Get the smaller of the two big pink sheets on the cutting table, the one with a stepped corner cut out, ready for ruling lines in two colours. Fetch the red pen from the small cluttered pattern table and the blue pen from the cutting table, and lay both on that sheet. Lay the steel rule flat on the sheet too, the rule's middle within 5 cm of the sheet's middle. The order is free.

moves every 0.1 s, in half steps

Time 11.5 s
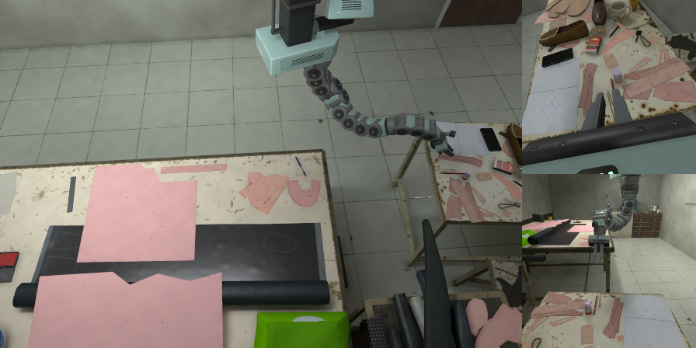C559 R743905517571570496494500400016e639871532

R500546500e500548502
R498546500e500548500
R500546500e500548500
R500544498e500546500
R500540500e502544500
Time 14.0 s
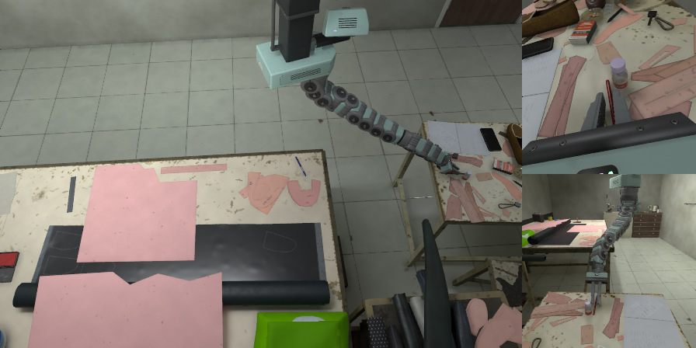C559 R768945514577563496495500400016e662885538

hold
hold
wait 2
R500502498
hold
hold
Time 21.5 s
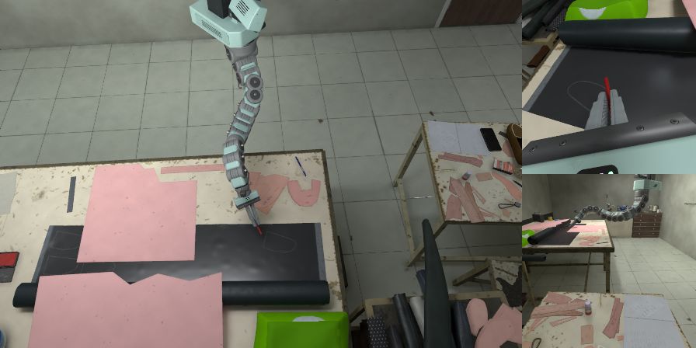C559 R485904421531565431409500459008e468871523

B458529430
B460527434
B463524439
B466522444
B469520449
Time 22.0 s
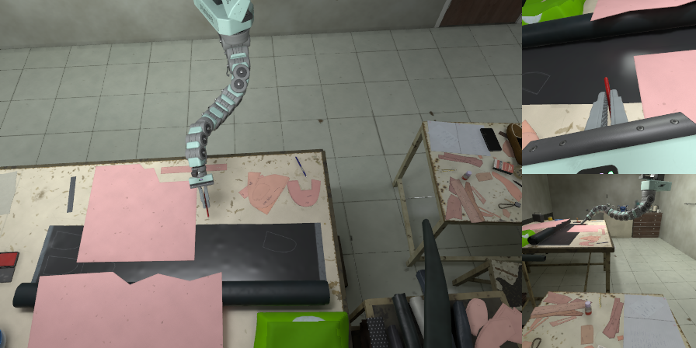C559 R427904444514565425402500481008e435871548

B473518455
B476515462
B480513468
B484510474
B489507481
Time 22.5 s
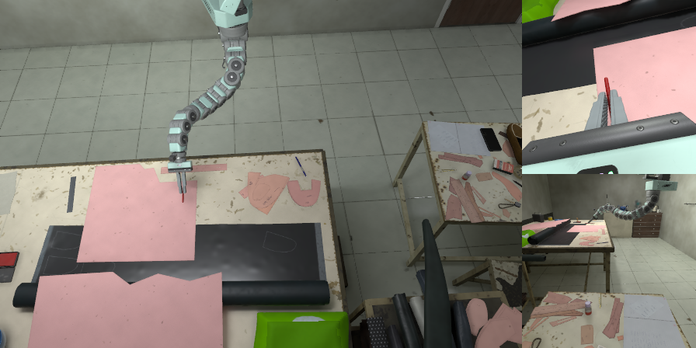C559 R400904463505565424400500494008e419871567

B493504488
hold
hold
hold
hold
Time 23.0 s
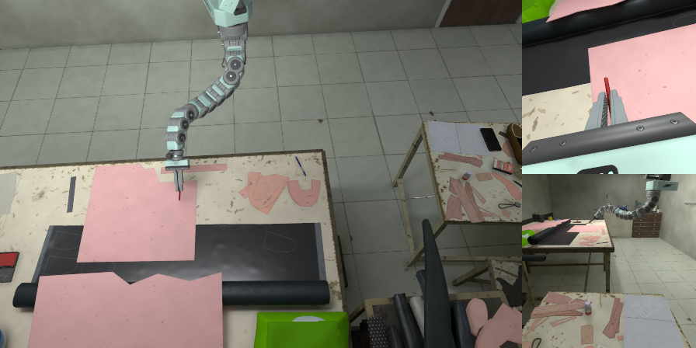C559 R397904465503565424400500496008e416871569

hold
R500516490
R500536478498500500500
R500558470496500500500
R498574470496500502500
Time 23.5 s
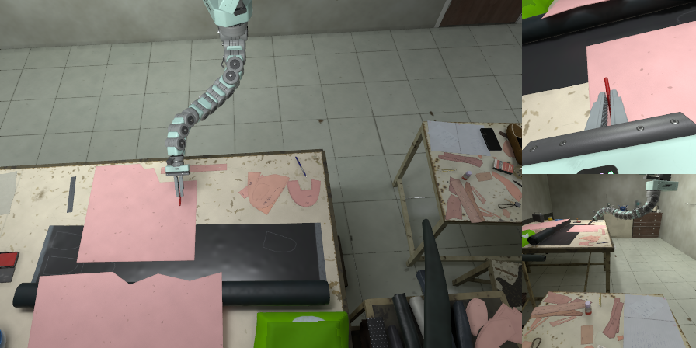C559 R397913460504564423400501495008e418873566

R500582478
R498574486498500500500
R498560494
R498540498
R500520500
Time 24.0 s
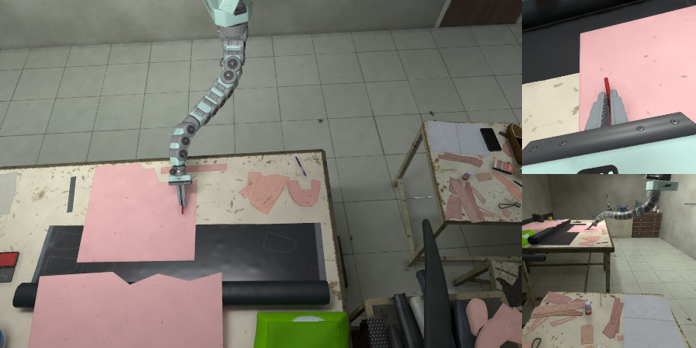C559 R397927457504563423400500495008e419879563

R498508502
hold
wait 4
R502500498
hold
hold
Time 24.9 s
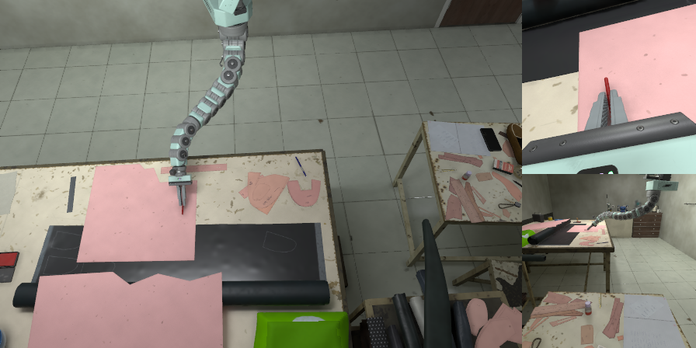C559 R396928457504563423400500495008e419879564

hold
hold
R500504500
R500510500
R500510502498500502500
R500508502
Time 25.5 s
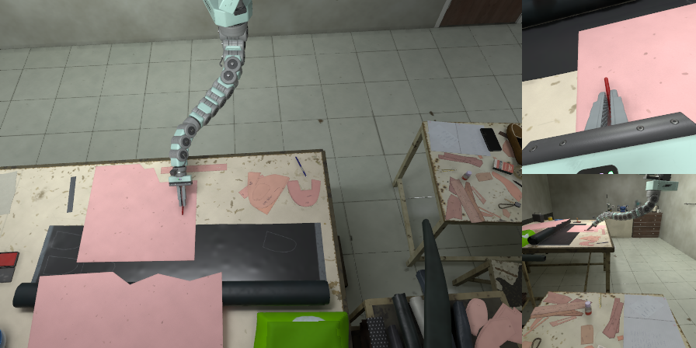C559 R396930457504563422400500495008e419880564

R502510502
R500510500
R500508500
R500510500
R500500500
hold
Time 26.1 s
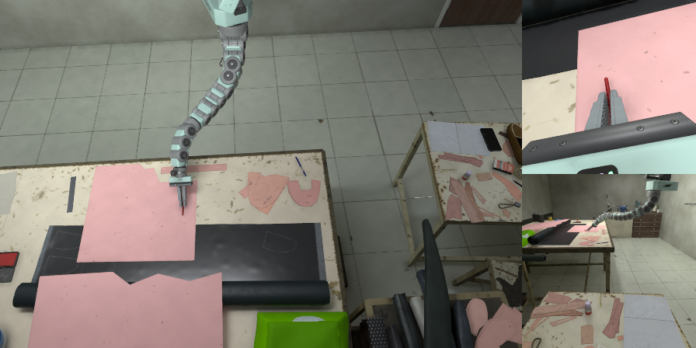C559 R396931457504563422400499495008e419882564

hold
hold
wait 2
R502500500500500500516
hold
hold
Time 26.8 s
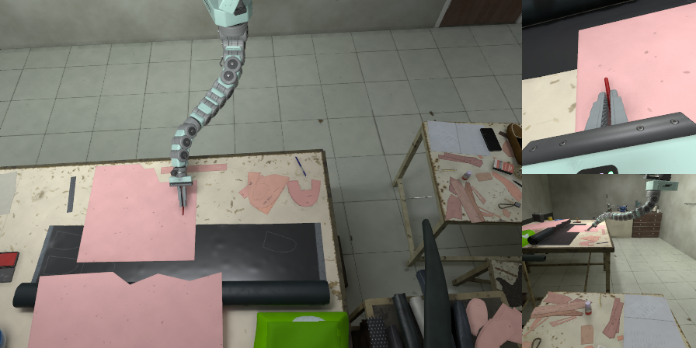C559 R397931457504562422400499495008e419882564

hold
hold
hold
hold
hold
R500480500502500500504
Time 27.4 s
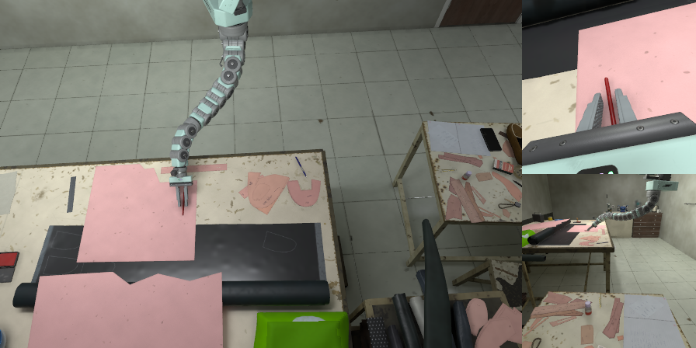C559 R397931457504562422400499495024e419882564

R504458500
R526440502
R552438505500498500500
R580444509502494500500
R596452511504494498500
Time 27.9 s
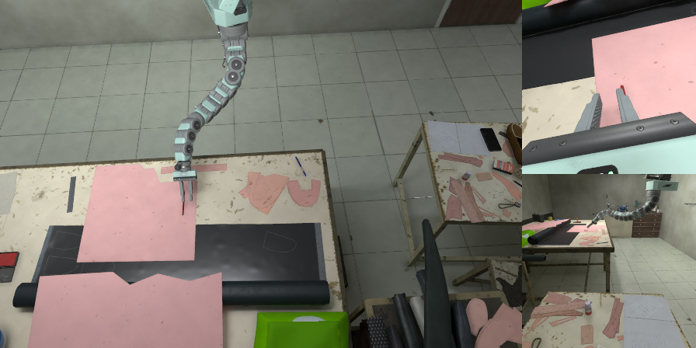C559 R406918459505564423400499493028e424878566

R606460513502494498500
R612470517502492498500
R610476519504492498500e530508510
R612478519504492500500e532510510
R612480523502492500500
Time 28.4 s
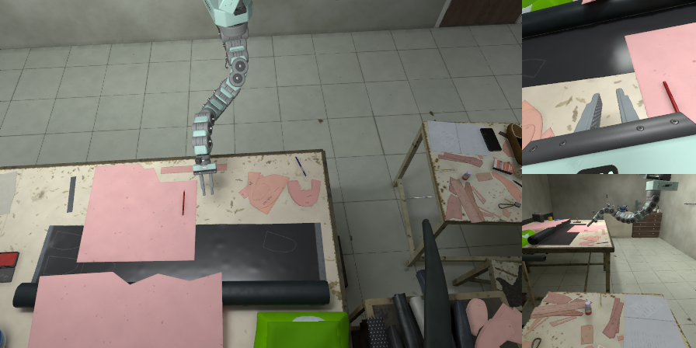C559 R431910463509566425401500488028e433880570

R614486527504492498500
R612490529504492498500
R612488529504492498500
R610492533504492498500
R610492535504492500500
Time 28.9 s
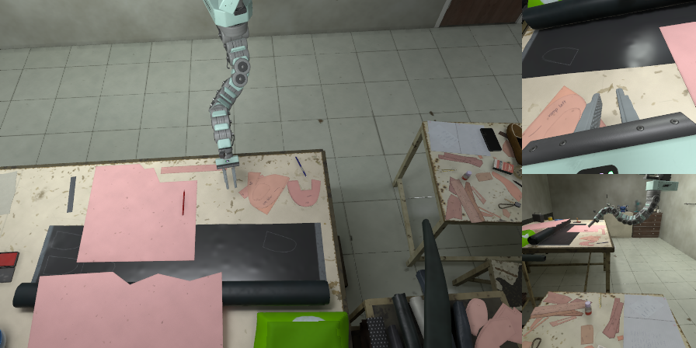C559 R463907471514568428402501482028e443881573

R608496537504492500500
R610498539504492500500
R608500541504492500500
R607500543504492500500
R607500545504492500500
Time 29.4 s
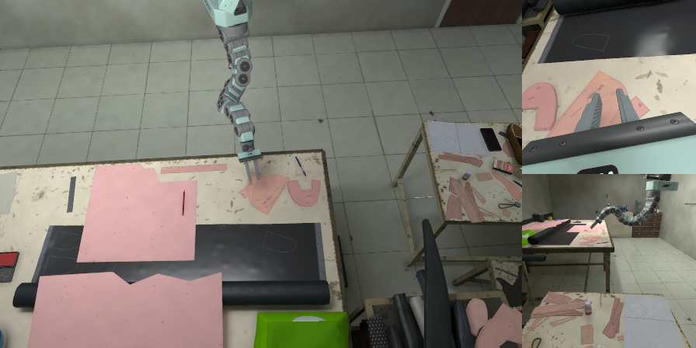C559 R491906481518570431403500475028e455881574

R607502547504492500500
R603508549506492500500
R601510551504492500500
R601512553504492500500e552500513
R599516555504492502500e554498513
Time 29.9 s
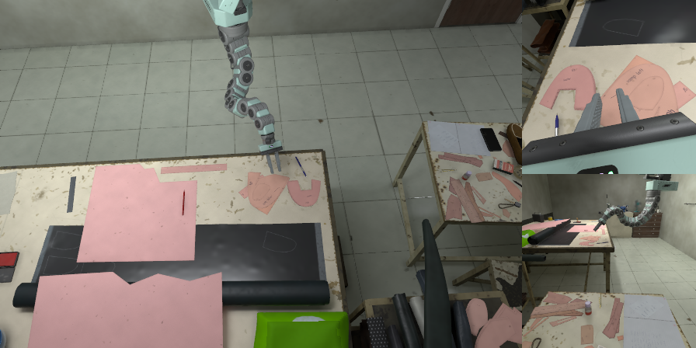C559 R519908494522572435405501469028e469882577

R597518555504492502500
R595522557504492502500e554502517
R593528557504494502500e556506521
R587536557504494502500
R573546549504494500500
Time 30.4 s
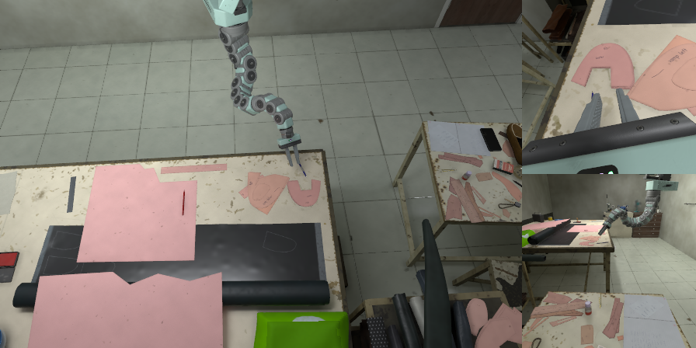C559 R543915509525575438407500463028e483884582

R552548537502496500500
R528546522
R512536510500498500500
R504518502
hold
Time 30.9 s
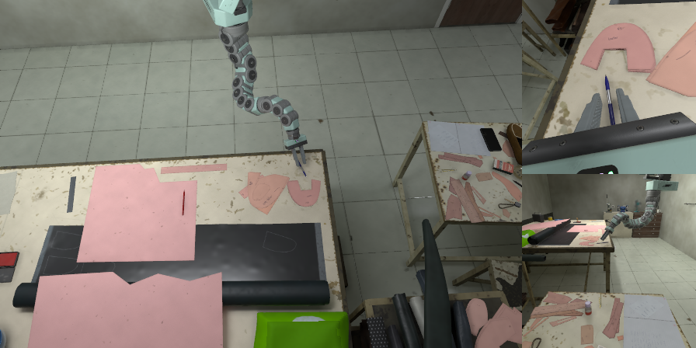C559 R551925514526575440408500461028e488889586

hold
hold
hold
R500508502500502500500
R500518506500504502500
R500526508500506502500
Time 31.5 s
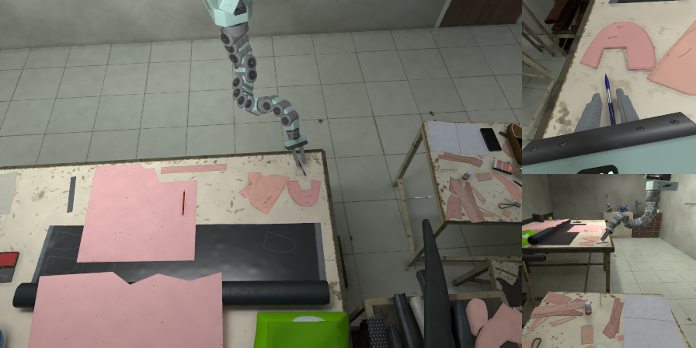C559 R551926515525575439408500462028e488890586

R500530506
R500526504
R498516502
R500506500
hold
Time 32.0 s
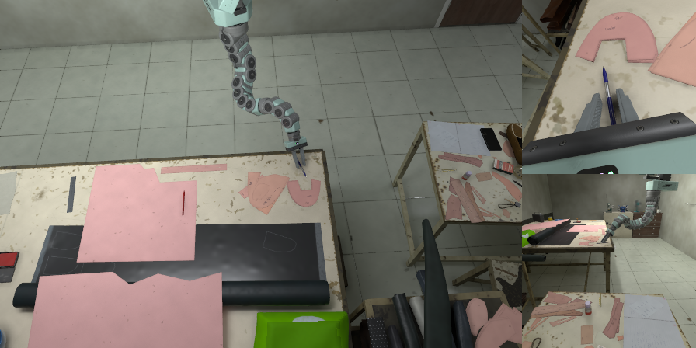C559 R551931516524575439407500464028e488893588

hold
hold
R500502500498502500472
hold
R500500502500500500500
hold
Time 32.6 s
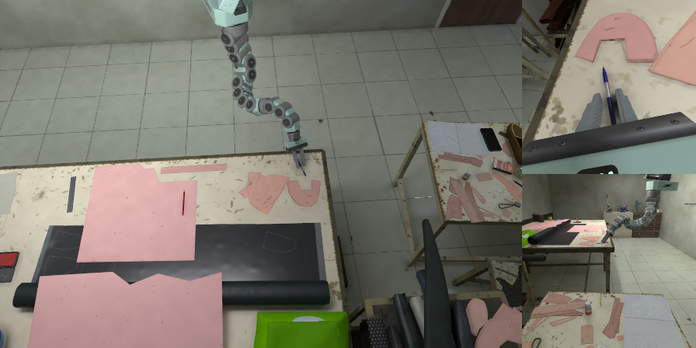C559 R551932516523575438407500464021e488893588

hold
hold
hold
hold
R500494500
R500482500
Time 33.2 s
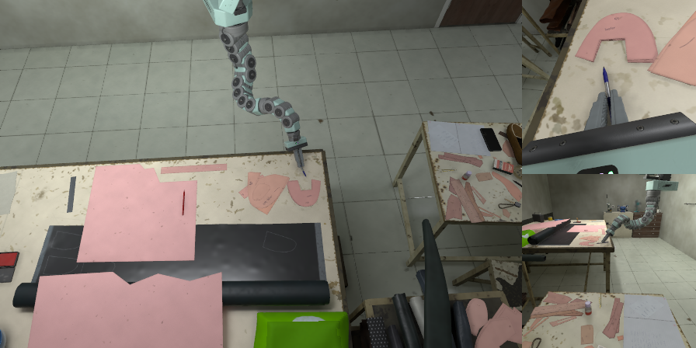C559 R551931516523575438407500464009e488893588

R502464498
R502446496500496500500
R506432492500490500500e506464480
R510420484500484500500e502458474
R516422476498478498500
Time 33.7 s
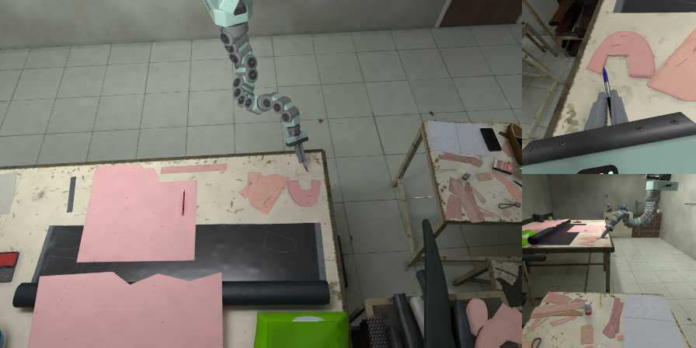C559 R552916514528575440409500458009e489885584

R518436474498474498500
R518450474498472498500
R518466476498472498500
R514482480498476500500
R510490486498484500500
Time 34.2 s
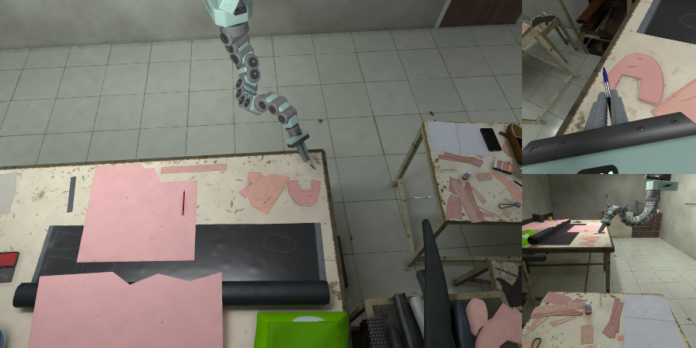C559 R556905508541574447420500439009e488877577

R508494492498490498500
R504500498
hold
R500502500
hold
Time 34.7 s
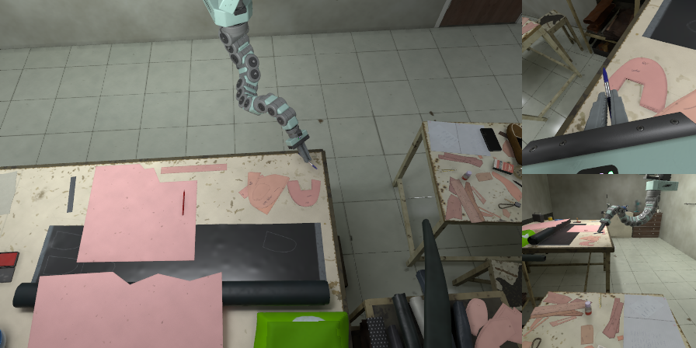C559 R557904507545573448424500434009e488877576

hold
B500495496
B500485488
B501474479
B501465471
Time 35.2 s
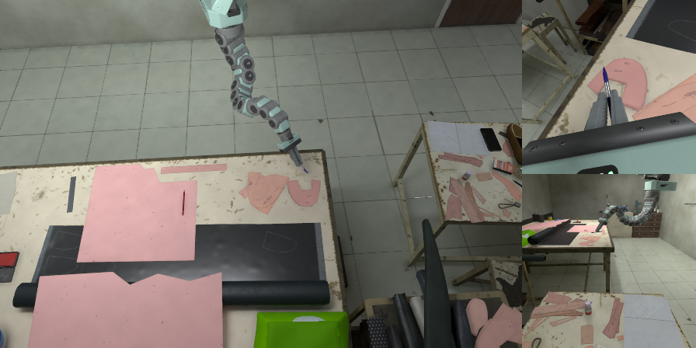C559 R542904499542573446421500438009e479877573

B500456464
B500448458
B500442453
B499438449
B499435447
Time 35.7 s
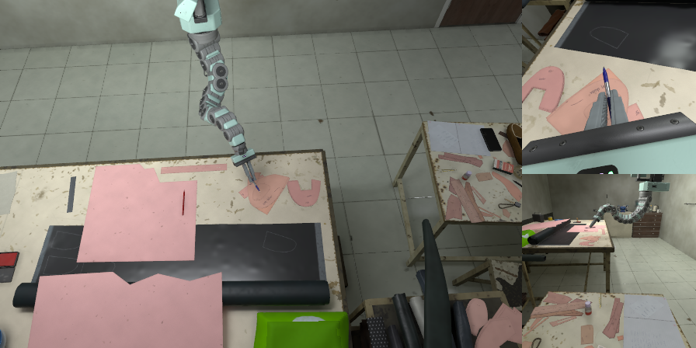C559 R487904478534573441413500451009e432877560

B499433445
B499433445
B499436447
B500440450
B500444454
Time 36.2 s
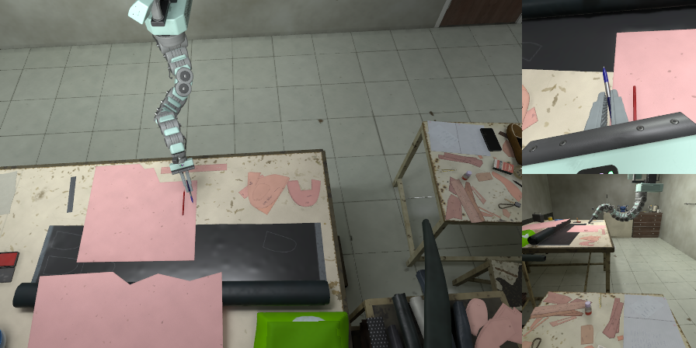C559 R403904464520573435404500471009e373877555

B500450460
B500459466
B500468473
B500478481
B500488490
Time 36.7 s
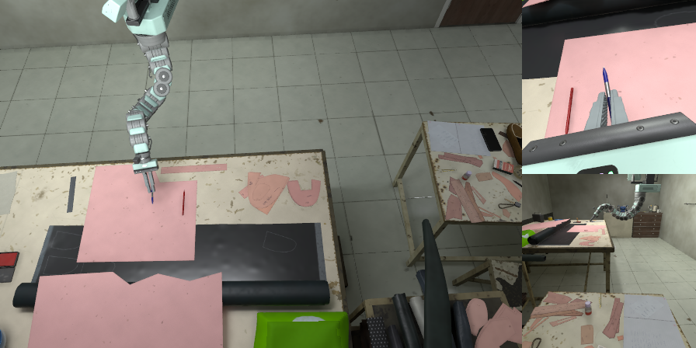C559 R363904464513573433402500481009e338877559

hold
hold
hold
hold
hold
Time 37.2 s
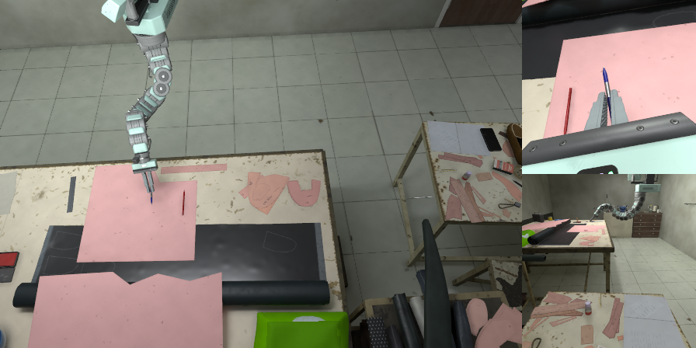C559 R362904464512573433402500482009e337877559

hold
R502516490
R504534480502500500500
R506554474504498500500
R506566470
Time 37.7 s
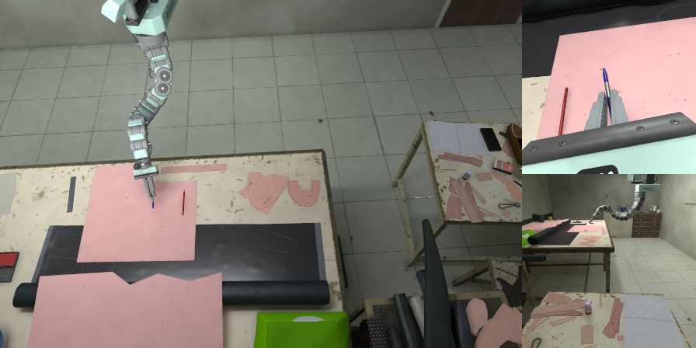C559 R362911460513574435402500481009e340880557

R504576474
R506578482500500502500
R502568490
R502552496
R500532500
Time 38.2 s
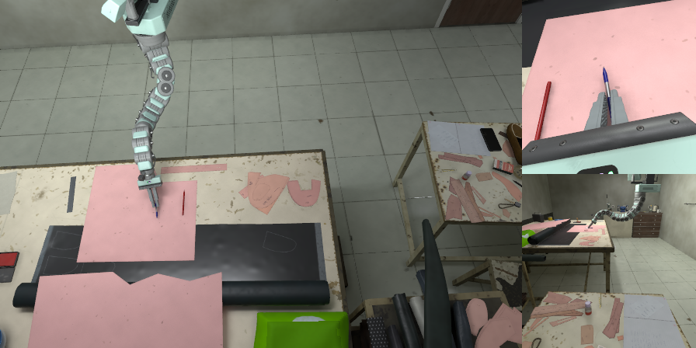C559 R363929456513575435402500480009e345888557

R500518500
hold
hold
R500500500
hold
hold
R500500500500500500515
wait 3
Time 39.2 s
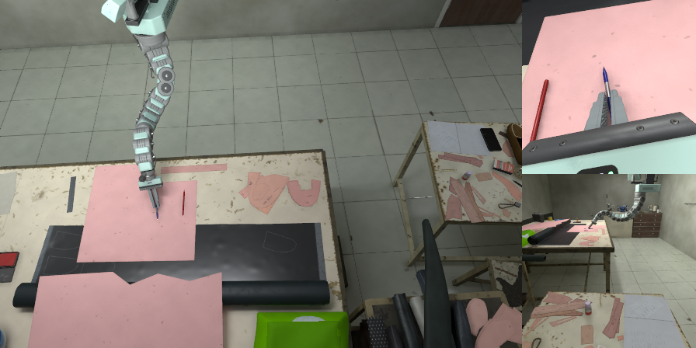C559 R363931456513575435402500480009e345890557

hold
hold
hold
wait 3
R500480500500500500494
R496460500
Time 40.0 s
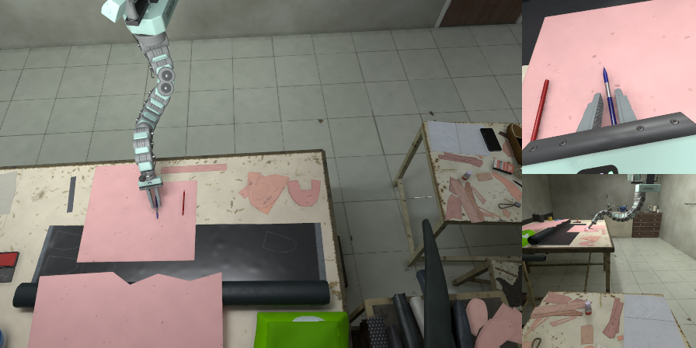C559 R363930456513575435402500480024e345889557

R478440500
R458432502
R436436507
R416448509
R402460511
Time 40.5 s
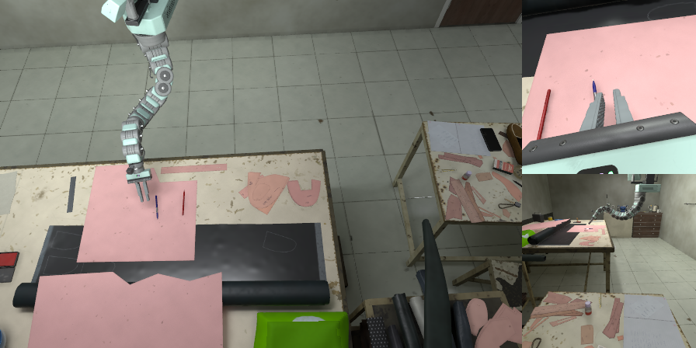C559 R350914457513575435402499481018e335879557

R398468513500502498500e432482511
R398476515e434486511
R398482515e440484513
R396486517e440486515
R396488519
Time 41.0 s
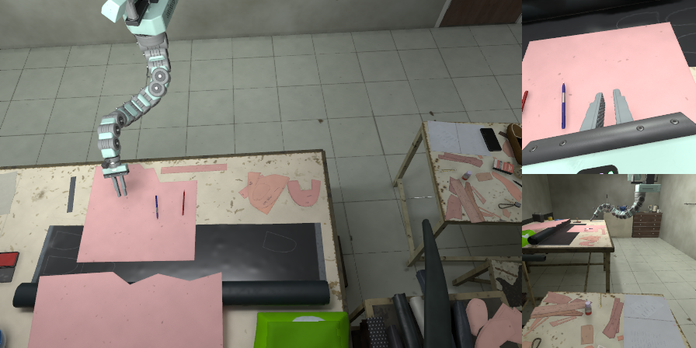C559 R323908461513575435402500482018e318875560

R396492519
R394496519500502500500
R396498521
R396502521
R398506523
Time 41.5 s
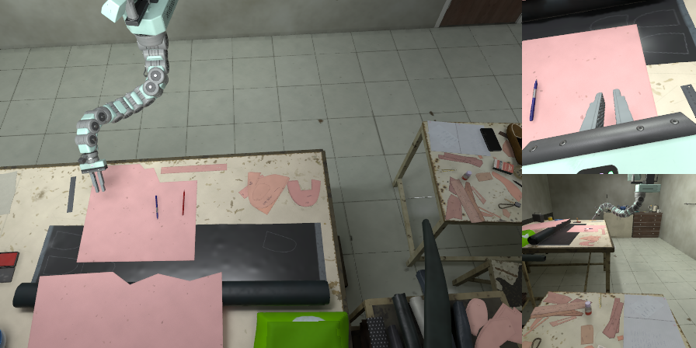C559 R296907467512575435402501482018e305871563

R396508525498502500500
R396510525
R396518527
R400520527
R402524527
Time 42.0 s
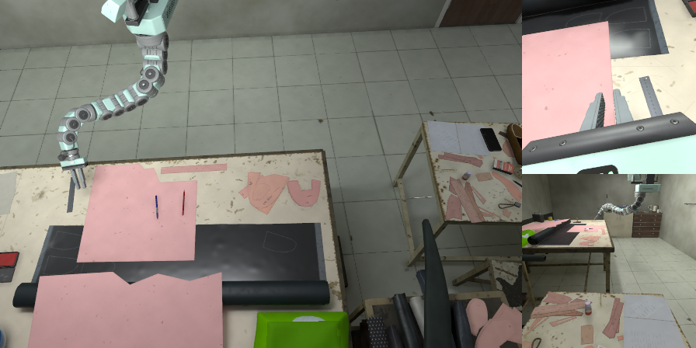C559 R269910473513574434402501482018e293868565

R404536529500502502500
R412542527
R430552523500502500500
R450554517
R472548510
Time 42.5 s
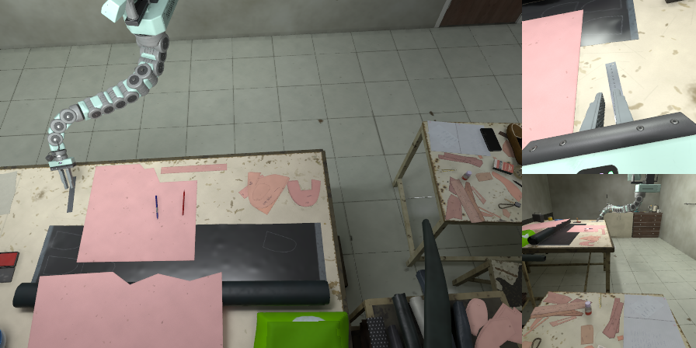C559 R249922480512574433401501483018e281866566

R492536504
R500522502
hold
hold
hold
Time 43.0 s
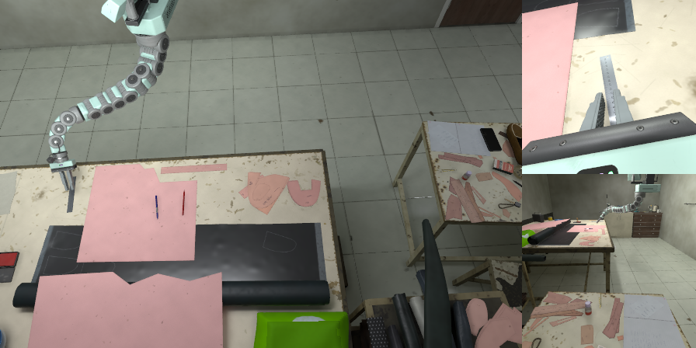C559 R247927480511574433401500483018e280868567

hold
hold
R496508500
R494516500
R492520500500502502500
R494520500
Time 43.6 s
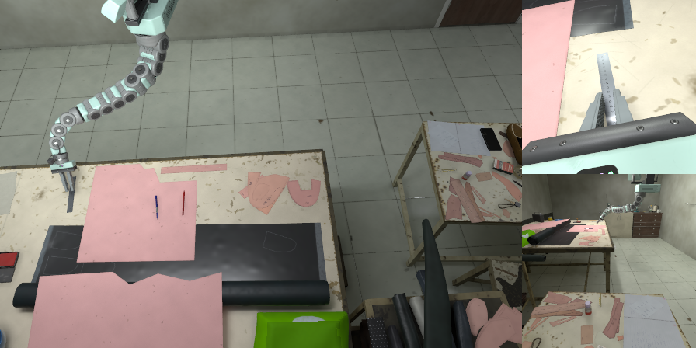C559 R246930480510574433401500484018e279869566

R498518500
R498510502
R498506508
R498506520
R494506538
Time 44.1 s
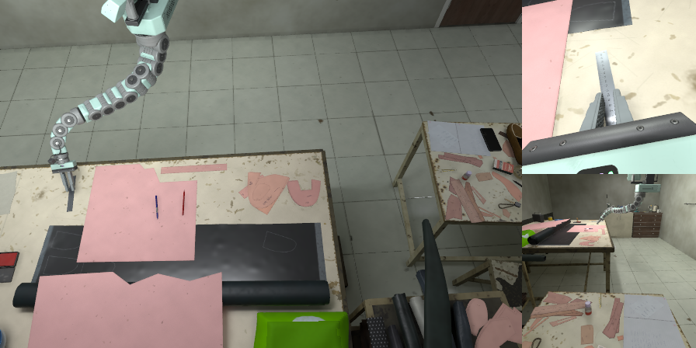C559 R246931482510573433401499484018e279872568

R493506554
R489506568
R489506580
R487506588
R487506586
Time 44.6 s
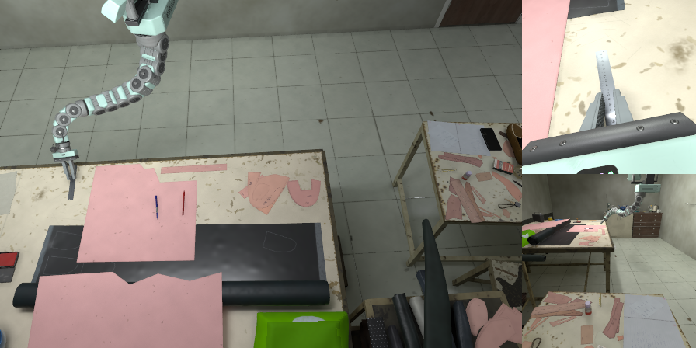C559 R242931501510573433401499485018e277881585

R489506578
R491506566
R495506548
R496506534
R498504520
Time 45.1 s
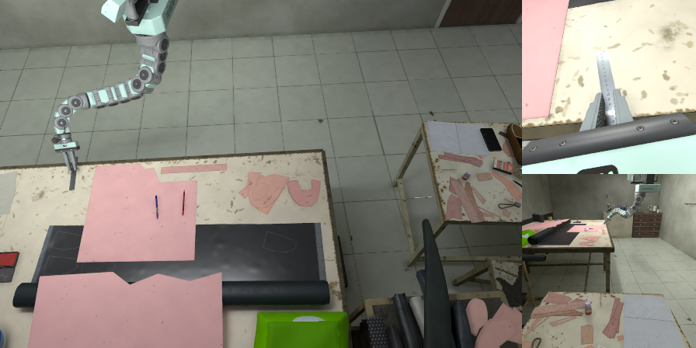C559 R241932513510573433401499484018e274885599

hold
hold
hold
R500494506502500500524
R500486512
R498478520
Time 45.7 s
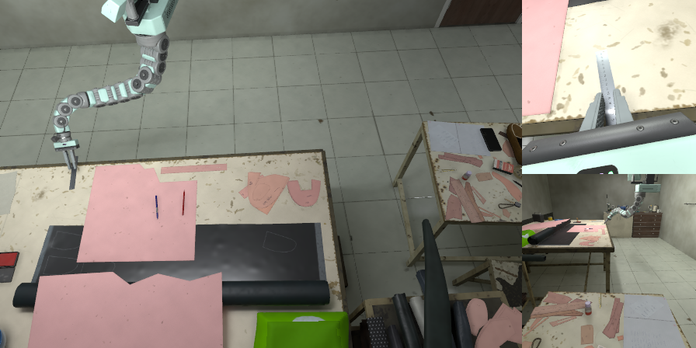C559 R240930515510574433401500485018e274884600

R496478530
R492484542
R491492548500500498500
R493504548
R493512544
